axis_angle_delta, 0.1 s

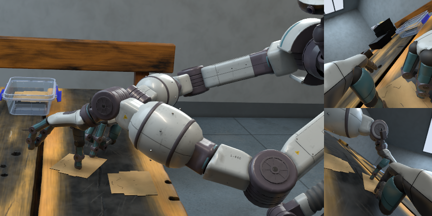R 883 12 795, 42 39 -82, 60 56 58, 0, tips 30 55 100, 26 61 154, 9 55 93. L 993 68 817, 23 -13 -97, -84 48 -26, 119, tips 21 14 151, 30 -130 154, 6 -130 154. Camera 1005 1366 1373, -22 -93 -30, -97 21 8

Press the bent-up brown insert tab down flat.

right position: -0.3 -0.6 -0.2; rotation: -0.40 0.92 0.07 0.2; thumb: 0.0 0.0 0.0; index: 0.1 -0.3 -0.1; middle: 0.0 0.0 0.0
left position: 0.0 0.0 -0.5; rotation: -0.49 -0.86 0.10 0.7; thumb: 0.0 0.1 0.0; index: 0.0 0.0 0.0; middle: 0.0 0.0 0.0
